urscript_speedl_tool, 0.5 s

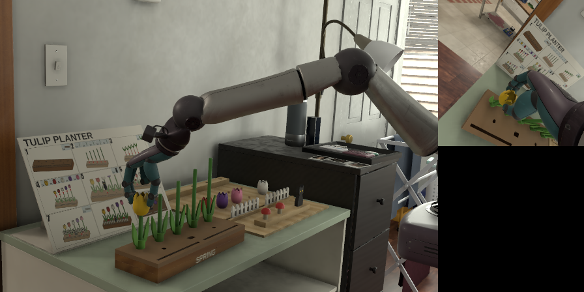R -160 332 1137, -1 100 -1, -84 0 54, 30, tips 14 23 124, 24 68 125, 6 68 125, -10 43 56, -22 42 50. Base. Camera 495, 1 17 98, 100 -5 0

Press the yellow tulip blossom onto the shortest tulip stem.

speedl(in_tool([0.000, 0.000, -0.002, 0.00, 0.00, 0.00]), a=5)
rq_move(138)
set_thumb([-0.002, -0.033, 0.005])
set_index([0.002, 0.027, 0.002])
set_middle([0.000, 0.026, 0.003])
set_ring([0.000, -0.006, 0.010])
set_little([0.000, -0.002, 0.009])
set_base([0.000, 0.000, 0.000])
